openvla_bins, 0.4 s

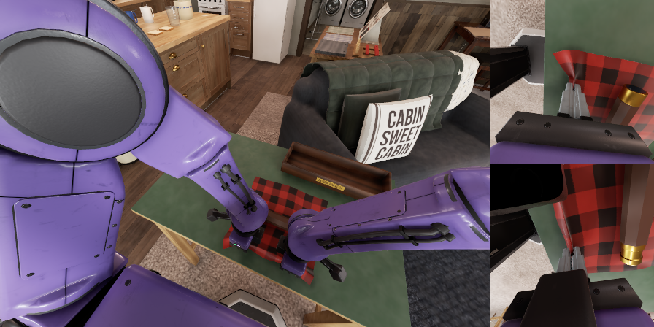R 122 274 513, 0 66 75, 43 -68 60, 8. L 2 234 550, 0 66 75, 43 -68 60, 3. Base. Camera 591, 0 -66 -75

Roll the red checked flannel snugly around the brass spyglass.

121 138 115 128 128 128 13 123 135 115 128 128 128 15 128 128 128
